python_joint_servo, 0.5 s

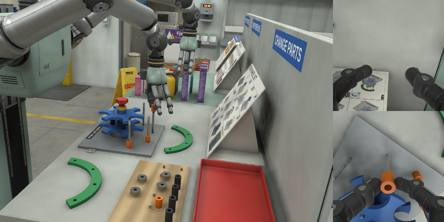R joints 121 0 -113 91 -68 31 -129, 501 46 129, 0 -2 -100, 63 -78 1, 13, tips 0 -17 145, 23 87 141, 0 14 146, -23 90 139. L joints 136 33 -139 83 -75 40 39, 589 327 215, 0 -1 -100, 0 100 -1, 41, tips 0 30 145, 23 -102 129, 0 -28 146, -23 -100 131. Torso joints 673. Base. Camera 704 -1021 495, -13 93 -34, 98 16 6
right.servo_j([2.113, 0.007, -1.964, 1.580, -1.195, 0.534, -2.256])
right.gripper.move(0.013)
right.move_thumb(0.000, -0.017, 0.145)
right.move_index(0.023, 0.087, 0.141)
right.move_middle(0.000, 0.014, 0.146)
right.move_ring(-0.023, 0.090, 0.139)
left.servo_j([2.382, 0.567, -2.427, 1.444, -1.315, 0.701, 0.679])
left.gripper.move(0.041)
left.move_thumb(0.000, 0.030, 0.145)
left.move_index(0.023, -0.102, 0.129)
left.move_middle(0.000, -0.028, 0.146)
left.move_ring(-0.023, -0.100, 0.131)
torso.move(0.673)
base.move(0.000, 0.000, 0.000)

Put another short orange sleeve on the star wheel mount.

right.servo_j([2.069, -0.004, -2.006, 1.593, -1.139, 0.484, -2.229])
right.gripper.move(0.000)
right.move_thumb(0.000, -0.010, 0.142)
right.move_index(0.023, 0.082, 0.143)
right.move_middle(0.000, 0.004, 0.142)
right.move_ring(-0.023, 0.090, 0.140)
left.servo_j([2.383, 0.567, -2.427, 1.443, -1.316, 0.702, 0.678])
left.move_index(0.023, -0.102, 0.130)
left.move_ring(-0.023, -0.104, 0.128)
